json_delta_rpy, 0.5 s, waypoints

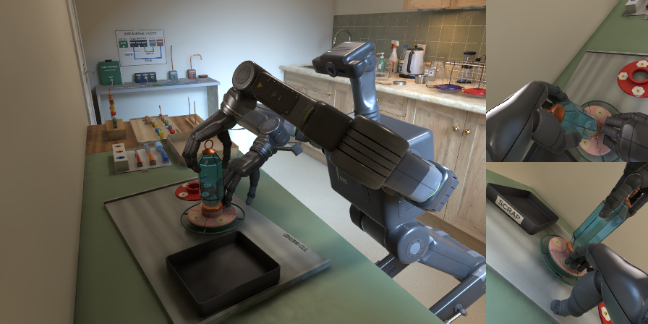R 465 -22 893, 30 14 -94, 86 40 33, 68, tips 15 6 124, 21 90 125, 4 88 125, -12 89 122, -28 91 109. L 543 11 1023, 0 1 -100, -96 29 0, 51, tips 16 -15 124, 22 -81 125, 4 -81 125, -13 -74 121, -28 -76 110. Base. Camera 713 766 1332, -29 -88 -37, -95 32 -2

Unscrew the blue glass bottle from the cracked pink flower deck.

{"right": {"position": {"x": -0.7, "y": -0.7, "z": -5.3}, "rotation": {"roll": -0.7, "pitch": 1.1, "yaw": 0.0}, "grip": 0.55, "thumb": {"thumb_x": 0.1, "thumb_y": -0.1, "thumb_z": 0.0}, "index": {"index_x": 0.0, "index_y": -10.5, "index_z": 0.3}, "middle": {"middle_x": 0.0, "middle_y": 0.4, "middle_z": 0.1}, "ring": {"ring_x": 0.0, "ring_y": -0.5, "ring_z": 0.0}, "little": {"little_x": 0.0, "little_y": 0.2, "little_z": -0.5}}, "left": {"position": {"x": 4.5, "y": -0.6, "z": 0.2}, "rotation": {"roll": -0.1, "pitch": -0.2, "yaw": 58.8}, "grip": 0.38, "thumb": {"thumb_x": 1.0, "thumb_y": -21.1, "thumb_z": -4.0}, "index": {"index_x": -1.0, "index_y": 15.1, "index_z": -2.0}, "middle": {"middle_x": 0.6, "middle_y": 7.0, "middle_z": -1.1}, "ring": {"ring_x": 0.0, "ring_y": 0.7, "ring_z": 0.2}, "little": {"little_x": 0.1, "little_y": 0.2, "little_z": 0.0}}, "base": {"forward": -0.2, "left": -0.1, "turn_left": 0.0}}
